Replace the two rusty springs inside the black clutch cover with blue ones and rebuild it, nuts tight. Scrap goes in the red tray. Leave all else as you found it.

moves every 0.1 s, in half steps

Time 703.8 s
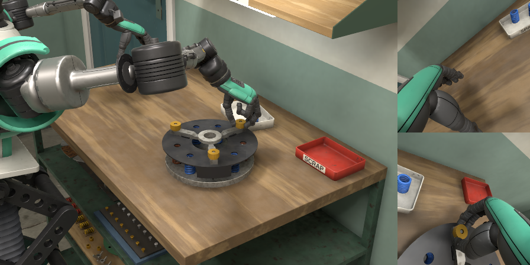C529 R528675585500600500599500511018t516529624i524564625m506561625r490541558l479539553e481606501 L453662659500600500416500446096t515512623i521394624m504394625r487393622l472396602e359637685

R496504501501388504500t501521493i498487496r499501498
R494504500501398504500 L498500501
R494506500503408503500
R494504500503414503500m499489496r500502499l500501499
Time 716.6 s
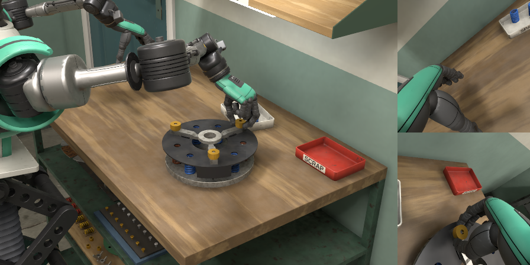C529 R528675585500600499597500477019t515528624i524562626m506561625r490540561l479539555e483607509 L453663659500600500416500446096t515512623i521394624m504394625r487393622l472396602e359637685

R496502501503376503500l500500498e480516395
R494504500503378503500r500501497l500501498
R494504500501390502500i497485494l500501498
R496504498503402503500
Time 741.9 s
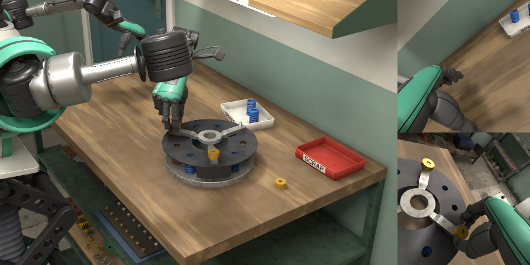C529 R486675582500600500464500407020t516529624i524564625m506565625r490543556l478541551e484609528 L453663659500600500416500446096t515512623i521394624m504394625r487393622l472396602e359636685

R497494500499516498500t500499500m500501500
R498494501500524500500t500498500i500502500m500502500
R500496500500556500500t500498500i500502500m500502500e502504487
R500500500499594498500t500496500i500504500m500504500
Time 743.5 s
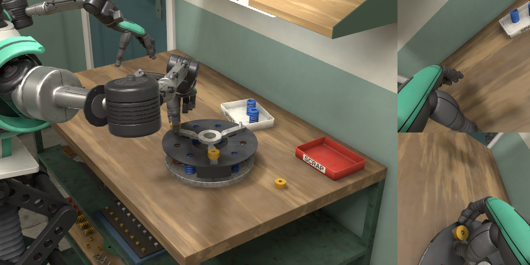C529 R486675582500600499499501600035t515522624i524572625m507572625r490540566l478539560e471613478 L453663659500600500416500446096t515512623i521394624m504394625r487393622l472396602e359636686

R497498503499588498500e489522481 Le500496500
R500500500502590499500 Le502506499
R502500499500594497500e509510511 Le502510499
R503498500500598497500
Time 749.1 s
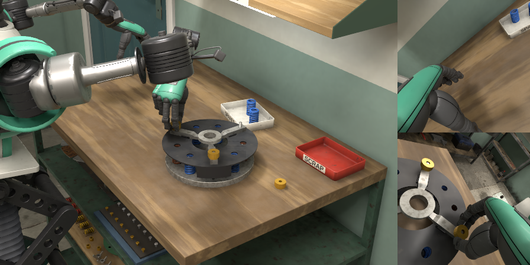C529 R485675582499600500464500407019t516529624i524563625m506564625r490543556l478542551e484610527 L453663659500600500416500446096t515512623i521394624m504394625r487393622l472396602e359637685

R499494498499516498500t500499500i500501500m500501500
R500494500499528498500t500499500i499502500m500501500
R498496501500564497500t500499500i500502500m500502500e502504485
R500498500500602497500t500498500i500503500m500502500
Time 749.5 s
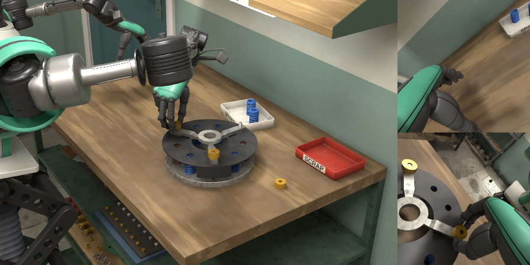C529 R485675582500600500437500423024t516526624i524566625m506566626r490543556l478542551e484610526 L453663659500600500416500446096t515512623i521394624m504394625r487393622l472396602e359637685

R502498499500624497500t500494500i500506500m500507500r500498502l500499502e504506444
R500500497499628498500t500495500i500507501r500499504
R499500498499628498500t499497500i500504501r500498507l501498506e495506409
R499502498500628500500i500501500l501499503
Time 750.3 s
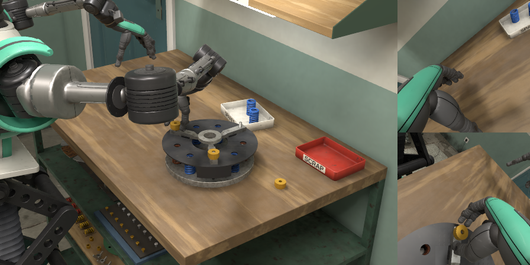C529 R486675582500600499437501578035t515521624i524571625m506572626r490541564l479539558e478613491 L453663659500600500416500446096t515512623i521394624m504394625r487393622l472396602e359637685

R497498500502616499500r500500502
R497498500502604499500
R498500501500596497500
R498500501500592497500
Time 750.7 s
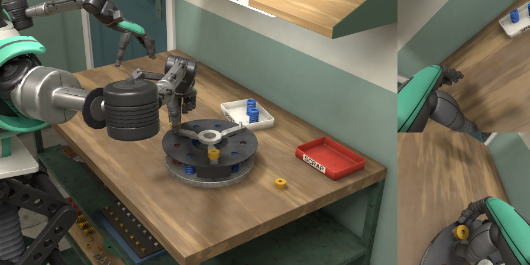C529 R486675582500600499504501600035t515521624i524571625m506572626r490541566l479539559e471614477 L453663659500600500416500446096t515512623i521394624m504394625r487393622l472396602e359637685

R498498501500590497500e491518484 Le500502500
R498498501499590498500e502524499 Le500502500
R502498499499596498500
R503498500499604498500
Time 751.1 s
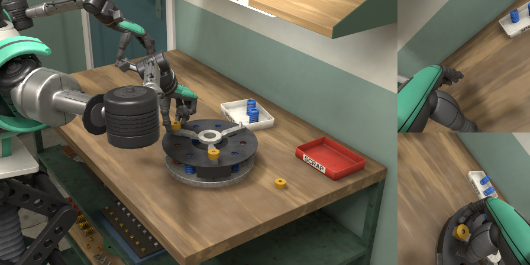C529 R485675582500600500563501578035t515521624i524571625m506572626r490541566l479539559e470617477 L453663659500600500416500446096t515512623i521394624m504394625r487393622l472396602e359637685

R501498502500614497500
R501500502499622496500e553466610
R501500502497628497500
R503500500497630497500e541474642
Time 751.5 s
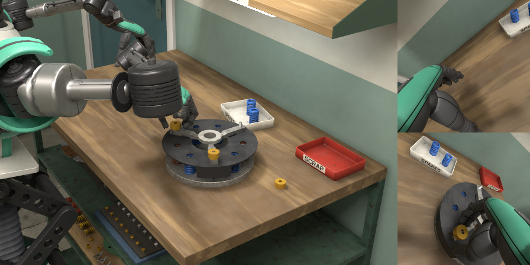C529 R485675582499600501600501505035t515521624i524571625m506572626r490541566l479539559e480612495 L453663659500600500416500446096t515512623i521394624m504394625r487393622l472396602e360637685

R500502500496630498500e529482634
R500502500495624497500e511460626
R499500498496584498500e500462585
R500496500496538498500
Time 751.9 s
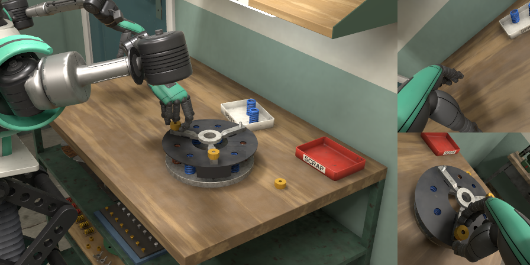C529 R486675582500600501580500440035t515521624i524571625m506572626r490541566l479539559e483606517 L453663659500600500416500446096t515512623i521394624m504394625r487393622l472396602e359637685

R499500496
hold
R502498499500500500500
Rt500505500i500496500m500494500
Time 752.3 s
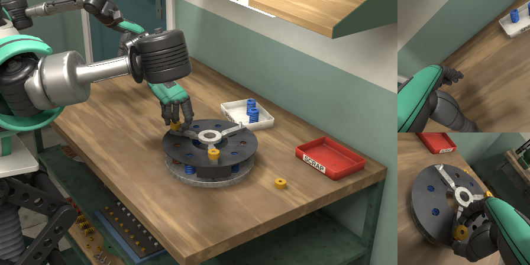C529 R486675582500600500579500439035t515522624i524571625m506572626r490541566l479539559e483605518 L453663659500600500416500446096t515512623i521394624m504394625r487393622l472396602e359637685

hold
R499500498500498500500i500496500m500494500
Rt500504500i500496500m500494499
Rt500504500i500496500m500494500
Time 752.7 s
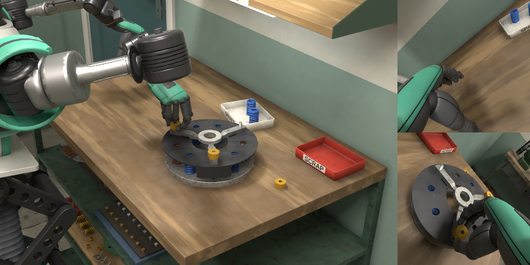C529 R485675582500600500579500439023t515527624i524566625m506564625r490541566l479539559e483605518 L453663659500600500416500446096t515512623i521394624m504394625r487393622l472396602e359637685

R499498498500498500500t500499500i500496500m500495500
R499498498500496500500i500496500m500501500
R500500500500494500500t500508498i500497499m500497498
R500500500500488500500t501517496i499494498m500493497r500500497l500501498
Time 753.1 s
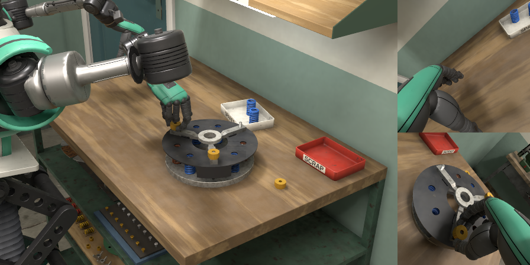C529 R485675582500600500581500442021t515527624i524564625m506562625r490541566l479539559e483605517 L453663659500600500416500446096t515512623i521394624m504394625r487393622l472396602e359637685

R500500500500480500500t501519495i499493497m500492496l501500497
R500500500501456502500t501516496m500493497r500500497l501501497
R500500500500420503500i499492498m500493497r500500497l501501498e492496433
R500500500500388503500r500500497l501500498
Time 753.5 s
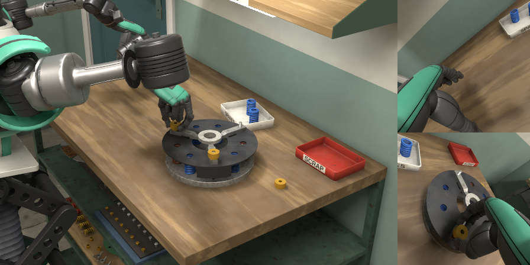C529 R485675582500600500598500478019t515528624i524564625m506562625r490541562l479540556e482605510 L453663659500600500416500446096t515512623i521394624m504394625r487393622l472396602e359637685

R499500498501374502500t502517495m500492497l500500498e470514372
R497500500503374503500t502519494i498491497m499491497r500500497l500500498
R496502501503378503500t502521493i498490497m499490496l500500498
R496502501501384502500t501522493i498489496r500501497l500501498
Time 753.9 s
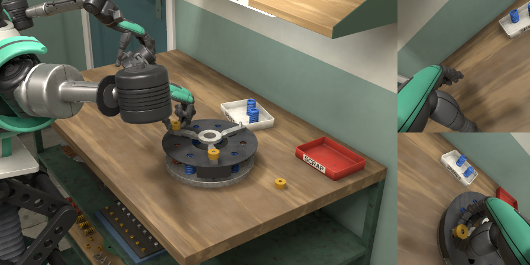C529 R486675582500600499580500560018t516530624i524564625m505562625r490541559l479540553e475610486 L453663659500600500416500446096t515512623i521394624m504394625r487393622l472396602e359637685

R497502500501394502500t501521493m500489495l500501498
R497502500503402503500
R496502501501408504500r499501499l500501499e483510478
R496502501501410504500
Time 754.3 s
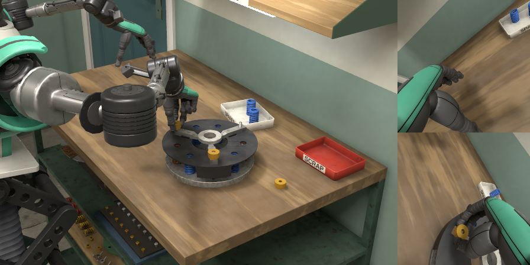C529 R486675582501600499526500597018t515530624i524563625m505562625r490542557l478541551e469615475 L453663659500600500416500446096t515512623i521394624m504394625r487393622l472396602e359637685

R496502498500412503500
R496502498500406503500e518518524
R496502498500398503500 Le504498502
R496502498501388504500e540520564
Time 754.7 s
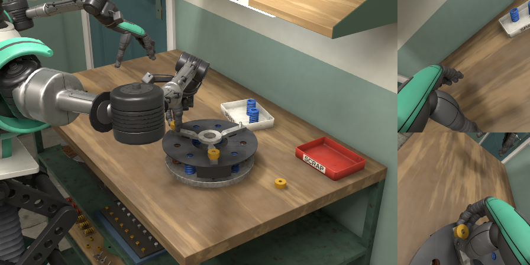C529 R486675582502600500461501592018t515530624i524563625m505562624r490542556l478542551e473617480 L453663659500600500416500446096t515512623i521394624m504394625r487393622l472396602e360638685

R496500498500380506500
R496500498501374504500
R496500498500372503500e542500612
R499500498500372503500
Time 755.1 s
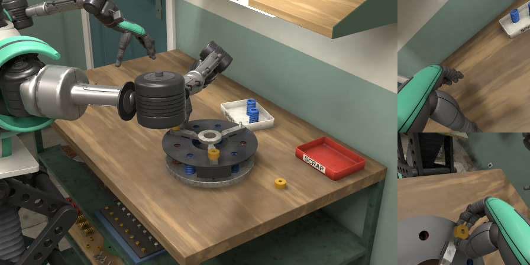C529 R486675582501600501405500531018t515530624i524563625m505562624r490542556l478542551e482619497 L453663659500600500416500446096t515512623i521394624m504394625r487393622l472396602e359636685

R499498498498370501500e523488615
R497498497498370501500e514486607
R499498498497372500500e505482594
R499498498497372500500e497470579
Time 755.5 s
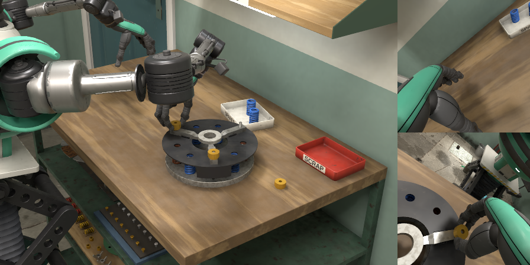C529 R485675582500600501416501446018t515529624i524563625m505562624r490542556l478542551e485616518 L453663659500600500416500446096t515512623i521394624m504394625r487393622l472396602e359636685

R500496497498372501500e493458568
R500496497498386501500e490454549
R500496497497430500500
hold
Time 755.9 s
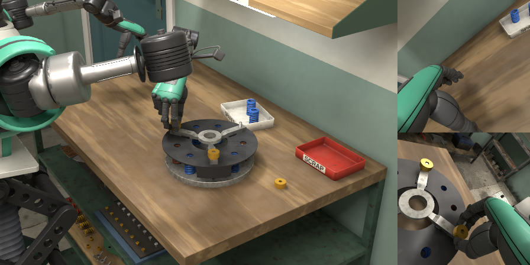C529 R485675582500600500465500406018t515529624i524563625m505561625r490542556l478542551e484609527 L453663659500600500416500446096t515512623i521394624m504394625r487393622l472396602e359636685

hold
Rm501490496r500501499
Rt500520494i498491498m500491497
R500496497500504500500t500509498i499496499m500496499
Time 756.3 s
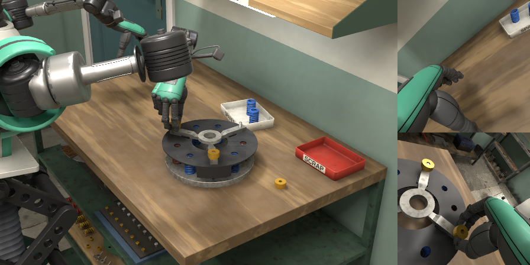C529 R485675582500600500466500406018t515529624i524563625m505562625r490543556l478542551e484609528 L453663659500600500416500446096t515512623i521394624m504394625r487393622l472396602e359636685

R502496499500508500500t500499500i500500499m499500500r500499500
R500496500500516500500i500501500m500501500
R500494500500522500500t501499500i500502500m500502499e500498500
R500496500500552500500t501499500i500502500m500502499
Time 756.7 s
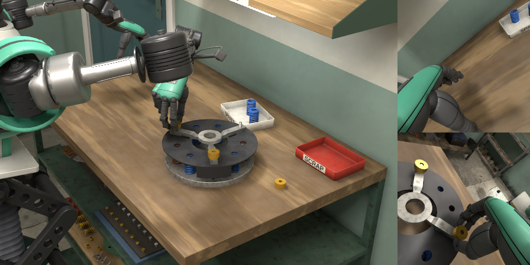C529 R485674582500600500455500411023t515526624i524565625m505564625r490542556l478542551e484609527 L453663659500600500416500446096t515512623i521394624m504394625r487393622l472396602e359636685

R500498500502592499500t501497500i500504500m500504500e505508472
R500500500500620497500t500494499i500506500m501507500r500498503l501498502
R499500498499628498500t500495500r500499506l501497503e502508429
R497502497500630500500t500498500i499503500m501504500r500499505l500498505
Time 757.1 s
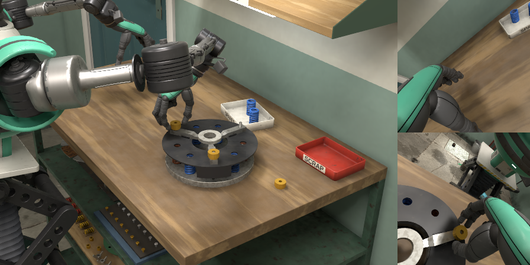C529 R485674582501600499404500471034t515521624i524571625m506570625r490540560l479539554e484611518 L453663659500600500416500446096t515512623i521394624m504394625r487393622l472396602e359636685

R499500498502630499500e490502397
R497500500502630499500t500501500r500500502l500500503
R498500501502630499500r500500502e472502386
R497502500502630499500r500500502l501500502
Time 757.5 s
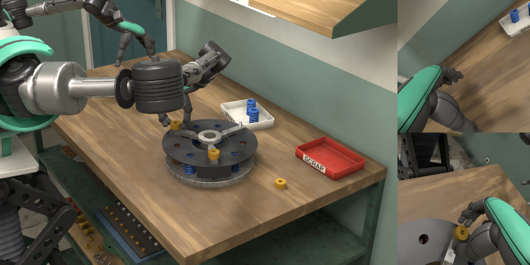C529 R486675582501600499418501557034t515522624i523571625m506571625r490540563l478539557e481612498 L453663659500600500416500446096t515512623i521394624m504394625r487393622l472396602e359636685

R500500500502628499500r500500502e455502393 Le498502501
R497498500502618499500r500500502l501500502
R497496503502606499500r500500502
R497498503502596499500l500500501
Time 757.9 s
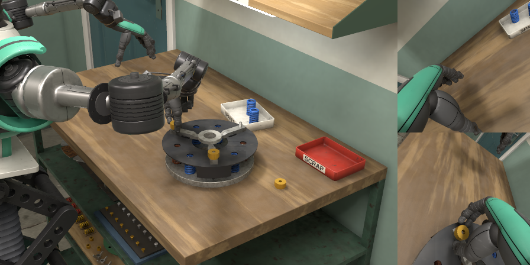C529 R485674582500600499482501598034t515522624i523571625m506571625r490540566l479539559e472612480 L453663659500600500416500446096t515512623i521394624m504394625r487393622l472396602e359636685

R498498501502590499500
R498500501499588498500e487522476 Le500502500
R498498501499590498500e499528493 Le500502500
R500500500499596498500e511524509 Le500500500
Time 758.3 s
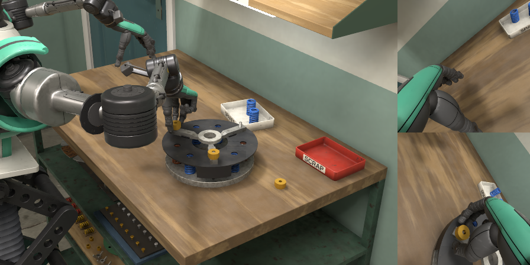C529 R485675582499600499542501591034t515522624i523571625m506571625r490540566l479539560e469616475 L453663659500600500416500446096t515512623i521394624m504394625r487393622l472396602e359637685

R503498500500602497500
R503498500499610496500
R501498502499618496500
R501498502497626497500e554466628
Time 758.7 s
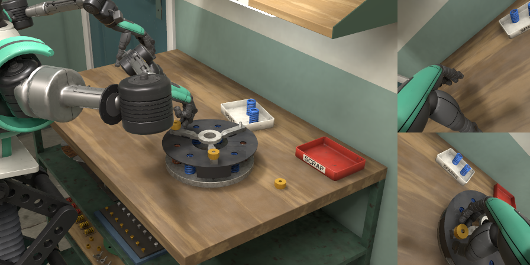C529 R485675582500600501593500536034t515522624i523571625m506571625r490540566l479539560e476615486 L453663659500600500416500446096t515512623i521394624m504394625r487393622l472396602e359637685

R503500500497630497500
R503500500497630497500e533476641
R499506498496628498500e516460634
R500500500496602498500e500448603 Le501502502
